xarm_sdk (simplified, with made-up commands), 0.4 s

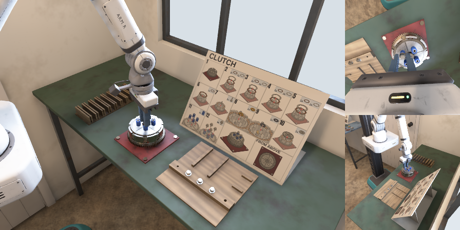R 506 -37 112, 0 0 -100, 6 100 0, 20. Camera 188 -643 672, 45 64 -62, 82 -57 1
arm.set_servo_cartesian([506.4, -37.5, 111.8, 179.9, 0.0, 176.8])
arm.set_gripper_position(153)

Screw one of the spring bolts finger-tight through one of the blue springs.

arm.set_servo_cartesian([506.0, -37.3, 111.9, 179.8, 0.1, 230.5])
